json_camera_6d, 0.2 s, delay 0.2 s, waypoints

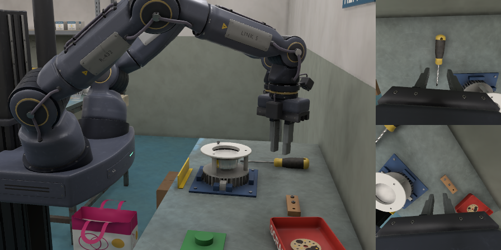R 217 53 947, 0 97 25, 70 18 -69, 22. L 262 28 1198, 5 97 23, -30 23 -93, 44. Base. Camera 415, 0 -97 -24
{"right": {"position": [0.217, 0.053, 0.947], "rotation": [0.716, -0.172, 0.676, 0.698, 0.175, -0.694], "gripper": 0.022}, "left": {"position": [0.262, 0.028, 1.198], "rotation": [0.953, 0.018, -0.302, -0.297, 0.233, -0.926], "gripper": 0.044}, "base": [0.000, 0.000, 0.000]}

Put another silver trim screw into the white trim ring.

{"right": {"position": [0.244, 0.129, 0.928], "rotation": [0.723, -0.169, 0.670, 0.691, 0.173, -0.701], "gripper": 0.022}, "left": {"position": [0.262, 0.028, 1.199], "rotation": [0.956, 0.015, -0.294, -0.289, 0.234, -0.928], "gripper": 0.044}, "base": [0.000, 0.000, -0.001]}
